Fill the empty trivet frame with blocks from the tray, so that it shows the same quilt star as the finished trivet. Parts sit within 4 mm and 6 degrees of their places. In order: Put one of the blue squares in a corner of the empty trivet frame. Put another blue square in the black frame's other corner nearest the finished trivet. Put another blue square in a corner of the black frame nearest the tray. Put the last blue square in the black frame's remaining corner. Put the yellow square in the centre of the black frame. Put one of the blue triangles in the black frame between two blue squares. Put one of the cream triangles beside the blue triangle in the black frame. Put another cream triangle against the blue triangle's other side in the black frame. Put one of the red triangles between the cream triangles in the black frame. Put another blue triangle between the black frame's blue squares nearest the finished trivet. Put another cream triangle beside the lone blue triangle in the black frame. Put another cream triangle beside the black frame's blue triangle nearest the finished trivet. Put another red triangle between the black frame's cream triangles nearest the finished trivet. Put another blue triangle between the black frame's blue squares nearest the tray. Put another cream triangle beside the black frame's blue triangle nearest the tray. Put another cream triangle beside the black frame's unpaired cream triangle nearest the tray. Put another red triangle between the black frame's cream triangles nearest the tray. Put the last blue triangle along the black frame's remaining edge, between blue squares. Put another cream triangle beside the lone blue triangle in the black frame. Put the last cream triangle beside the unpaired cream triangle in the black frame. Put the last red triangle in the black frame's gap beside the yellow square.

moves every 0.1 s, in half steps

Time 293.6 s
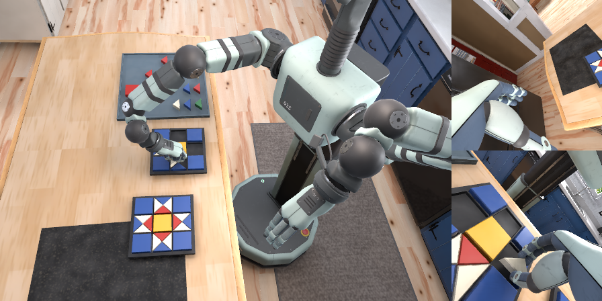C555 R471742407500600500600499509018t512525605i520556605m505555605r491535547e491654436 L540653314502600500583498556081t513510603i518411604m503411605r489410602e630614338

hold
hold
R516508507502494500500
R514510506502492502500
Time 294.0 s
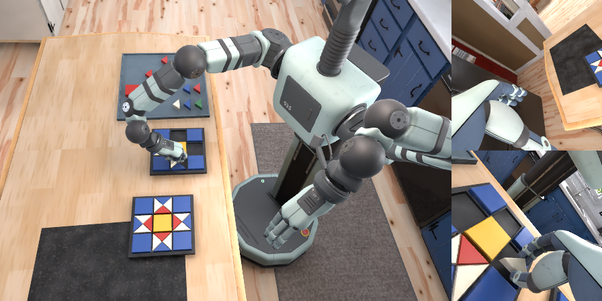C555 R471742407500600501600499509018t512525605i520556605m505555605r491535547e491654436 L540652314502600500583498556081t513510603i518411604m503411605r489410602e630614338

R514514506
R518516507
R520516507500496500500i500496499m500497499r500501499
R520514507
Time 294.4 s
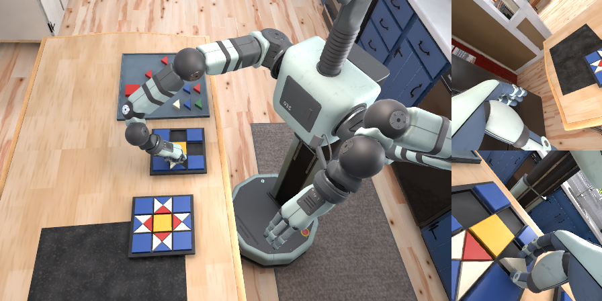C555 R471744407500600502599500510018t512525605i520556605m505555605r491535547e491657436 L540653314502600500583498556081t513510603i518411604m503411605r489410602e630614338

R520512507
hold
R522506505
hold
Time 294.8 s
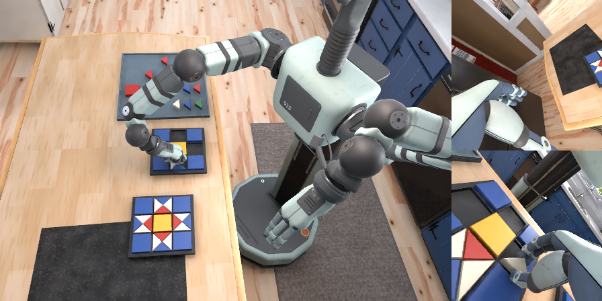C555 R471745407500600502599500511018t512525605i520556605m505555605r491536546e491657435 L540653314502600500583498556081t513510603i518411604m503411605r489410602e630614338

hold
hold
R518506507t500504499i500498500m500499500
Rt499500500i500499500m500499500
Rt500499500i500501500m500501500
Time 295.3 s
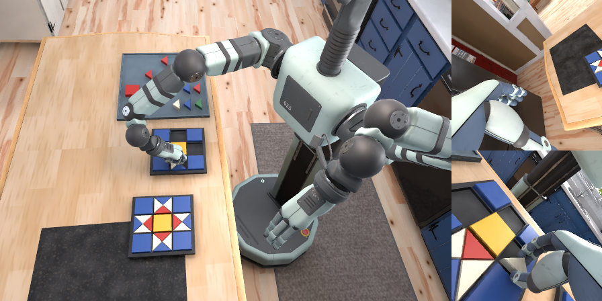C555 R471745406500600502599500511019t512524605i521556605m505556605r491536546e491657436 L540652314502600500583498556081t513510603i518411604m503411605r489410602e630614338

R520506507t500499500
Rt500499500i500501500m500501500
Rt500498500i500502500m500501500
Rt500497500i500503500m500503500
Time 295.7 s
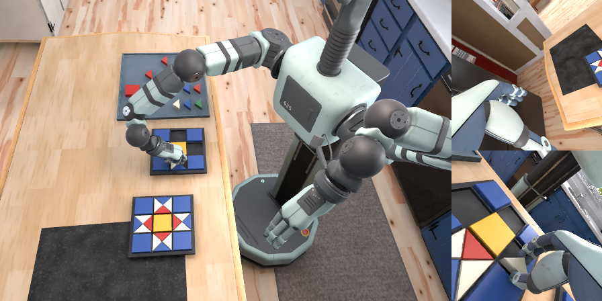C555 R471745406500600502599500511022t512523604i521558605m505557605r491536546e491657435 L540652314502600500583498556081t513510603i518411604m503411605r489410602e630614338

Rt500496500
Ri500501500m500501500
Rt501497500i500499500m500499500
R520504507
R520502507
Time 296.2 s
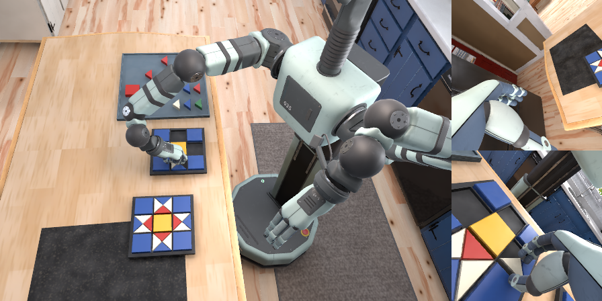C555 R471745407500600502599500511026t512520604i521559605m505558605r491536546e491657435 L540652314502600500583498556081t513510603i518411604m503411605r489410602e630614338

R518496507t500499500r500499501
R518492507r500499504
R518492513500502500500i499500500m500501500r500499505
R519496523500510500500r500500505
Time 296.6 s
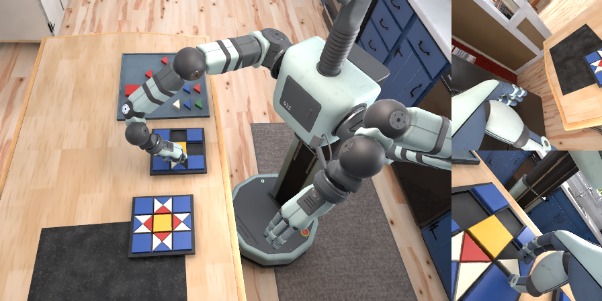C555 R471742407500600502600500509027t513519604i521559605m505558605r491535550e491655436 L540653314502600500583498556081t513510603i518411604m503411605r489410602e630614338

R519500539500522500500t500501500r500499505
R516502559500538500500
R513504580500554500500r500499503
R509504592498564500500
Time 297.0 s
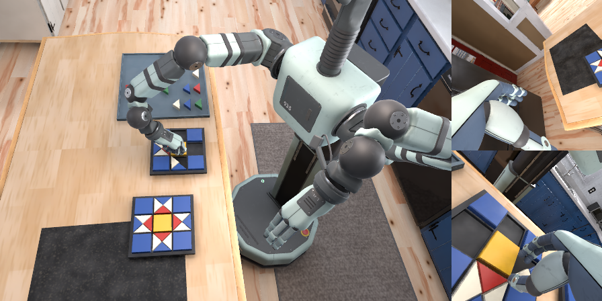C555 R470742418499600502598501481027t513520604i520559605m505559605r491534555e492647439 L540653314502600501583498556081t513510603i518411604m503411605r489410602e630614338

R507504598498570500500i500501500
R504502600500574500500
R500502600500574500500
R498502600500574500500
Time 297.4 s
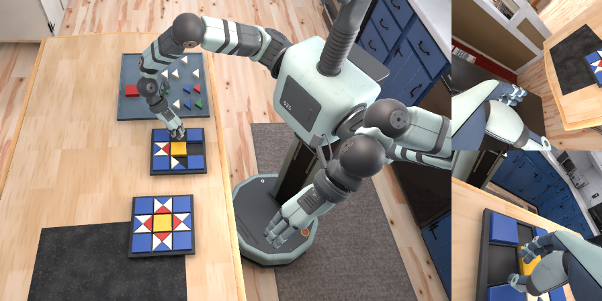C555 R470742438499600502575502433027t513520604i520560605m505559605r491534556e489639453 L540652314502600500583498556081t513510603i518411604m503411605r489410602e630614338

R498502600500576500500
R498500602500576502500
R498500602500574502500
R498500600500574500500
